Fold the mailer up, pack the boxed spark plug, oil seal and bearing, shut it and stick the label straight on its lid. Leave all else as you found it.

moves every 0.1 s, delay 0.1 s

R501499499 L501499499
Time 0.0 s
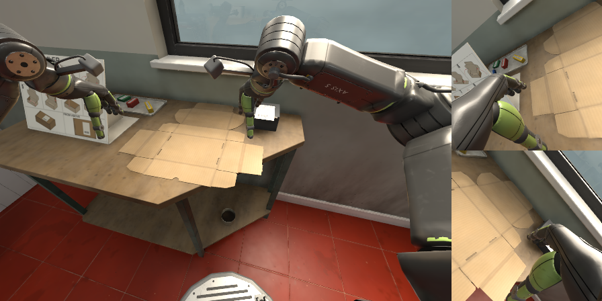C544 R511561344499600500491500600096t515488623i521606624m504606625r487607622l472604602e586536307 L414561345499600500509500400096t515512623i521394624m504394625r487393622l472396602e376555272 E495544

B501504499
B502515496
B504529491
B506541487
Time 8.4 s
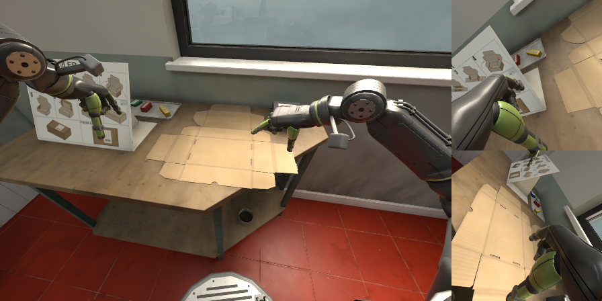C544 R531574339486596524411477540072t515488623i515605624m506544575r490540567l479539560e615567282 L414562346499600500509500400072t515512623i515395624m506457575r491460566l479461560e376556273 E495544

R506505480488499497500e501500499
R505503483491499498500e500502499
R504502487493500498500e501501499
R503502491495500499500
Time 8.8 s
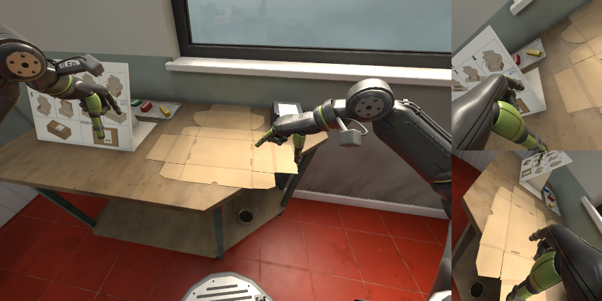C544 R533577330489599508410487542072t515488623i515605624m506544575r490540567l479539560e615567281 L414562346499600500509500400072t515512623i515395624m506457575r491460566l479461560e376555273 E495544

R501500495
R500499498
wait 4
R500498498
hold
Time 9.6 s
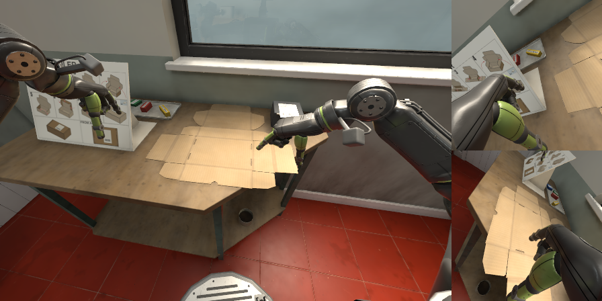C544 R534577328490599505410489543072t515488623i515605624m506544575r490540567l479539560e616567280 L414561346499600500509500400072t515512623i515395624m506457575r491460566l479461560e376555273 E495544

hold
hold
hold
R500502499t500511501i500484500 L508506497501510499500t500489501i500516500
R500505499i500483498 L515512496501520499500i500517498
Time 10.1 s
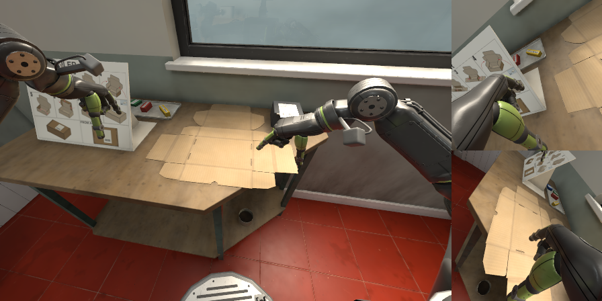C544 R534577328490599505410489543072t515488623i515605624m506544575r490540567l479539560e616567280 L414562346500600500507500400071t515512623i515395624m506457575r491460566l479461560e376555273 E495544

R500506499t500513501i500485496 L518515495502524499500t500487501i500515496
R501506499t500510497i501486483 L519515495502525498500t500490497i501514483
R501506499t500511491 L519515495502524498500t500489490
R500507499500499499500t501513483i500497492 L518515495501524499500t501487483i500503492
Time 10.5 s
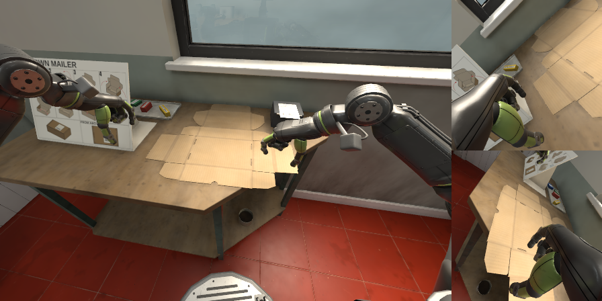C544 R534580328490599505410489543043t515504623i516580614m506544575r490540567l479539560e616567279 L422569344502600502471503404043t515496623i516420614m506457575r491460566l479461560e374560270 E495544

R500507499t501510485i500499497 L518515495501524499500t501490485i500501497
R500506499500500500500t500504492 L518515496502524498500t500495492
R500506499t499500500i500498499m500500499 L518515496502524498500t499499501m500500499
R500506499t500505500i501494498m500500497r500501498l500500498 L518515495501524498500t499495501i501507498m500500497r500500497l500499498
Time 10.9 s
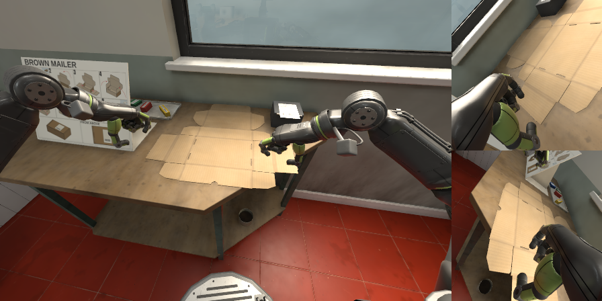C544 R534583328491599504410490542031t516515608i516578608m506544575r490540567l479539560e617568278 L430576342504600503439505421030t516484608i516422608m506457575r491460566l479461560e375565269 E495544

R500506499t500501498i500500499m500500499r500500499l499500500 L519515495501524498500t500499499i500500499m500500499r499500500l500499500
R501506499i500501500m500500501 L519515495502524499500i500499500m500500501
R501507499r500500501l500500501 L518515496502525499500r500500501
R500507499m500500501 L518515496502525499500t500501499m500500501e511508511
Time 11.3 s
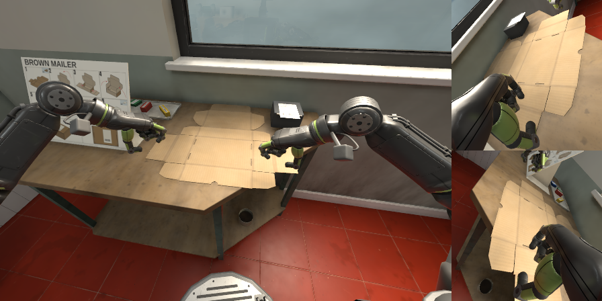C544 R534587328491599504410490542029t516517607i516577607m506544574r490540566l478539559e617569277 L439583341507600503415508448028t516483608i516423607m506457574r490460566l478461559e378570272 E495544

R500506499 L518515496502524498500e512507512
R500505499 L517514496501522499500
R500503499 L510508497501514499500
L503502498
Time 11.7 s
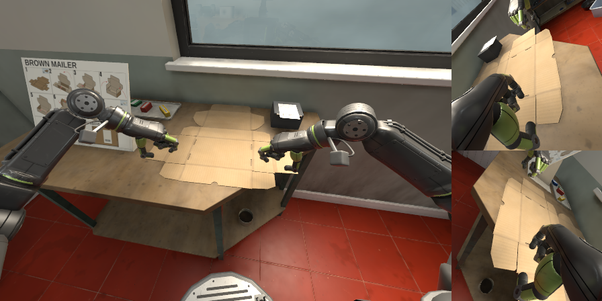C544 R534590328491599504410490542030t516516607i516578608m506544575r490540566l479539559e617570276 L446590339510599502403510480028t516483607i516423607m506457574r490460566l478460560e383574277 E495544

L500499498
hold
hold
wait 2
L499498499
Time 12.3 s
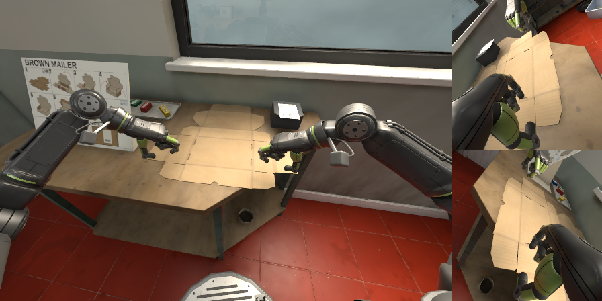C544 R534590328491599504410490542030t516516607i516578608m506544574r490540566l479539559e617570276 L447590339510599502402511481028t516483607i516423607m506457574r490460566l478460560e384575278 E495544

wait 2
L500499499
hold
R498506499 L500506499
R495519498 L500518498
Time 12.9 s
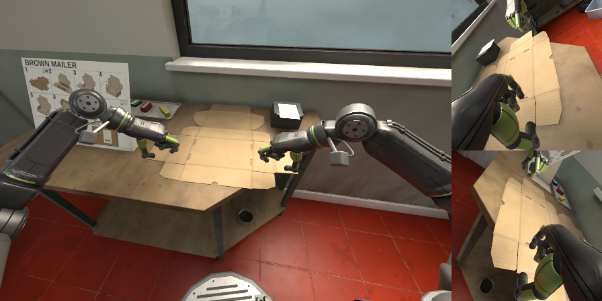C544 R534590328491599504410490542030t516516607i516578608m506544574r490540566l479539559e617570276 L446590339510599502402511481028t516483607i516423607m506457574r490460566l478460560e384575278 E495544

R494525497 L500525498
R495523497 L500522499500501500500
R498518498 L500518499
R500516499 L500516499
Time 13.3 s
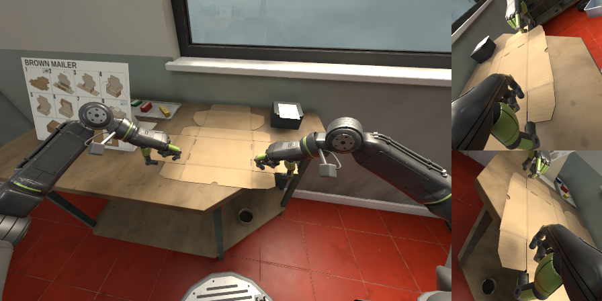C544 R532599328490599504410489542030t516516607i516578608m506544574r490540566l479539559e617573275 L446599339510599502402511482028t516483607i516423607m506457574r490460566l478460560e384579276 E495544

R500511499 L500511499
R500505499
Ri500500501 L500500499
hold
